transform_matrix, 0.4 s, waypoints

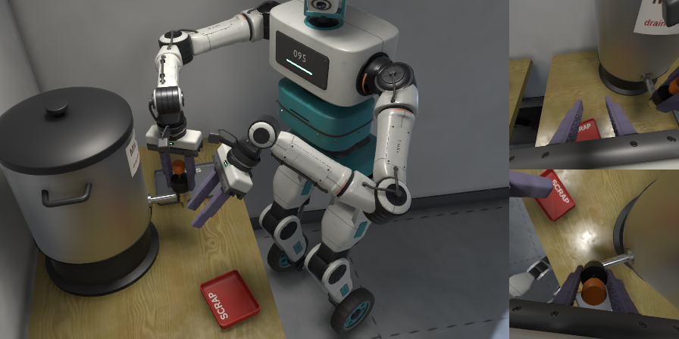R 525 -28 953, 0 0 -100, 62 -79 0, 48. L 580 139 1010, 59 -24 -77, -38 -93 0, 48. Base. Camera 954 859 1837, -46 -60 -66, -79 61 -1
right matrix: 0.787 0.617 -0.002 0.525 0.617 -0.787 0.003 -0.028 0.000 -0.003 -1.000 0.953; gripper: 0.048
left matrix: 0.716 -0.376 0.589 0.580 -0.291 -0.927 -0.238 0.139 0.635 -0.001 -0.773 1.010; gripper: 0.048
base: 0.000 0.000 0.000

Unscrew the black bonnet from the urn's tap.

right matrix: 0.036 0.999 -0.003 0.525 0.999 -0.036 0.000 -0.028 0.000 -0.003 -1.000 0.954; gripper: 0.038
left matrix: 0.715 -0.376 0.589 0.580 -0.291 -0.927 -0.238 0.139 0.636 -0.001 -0.772 1.011
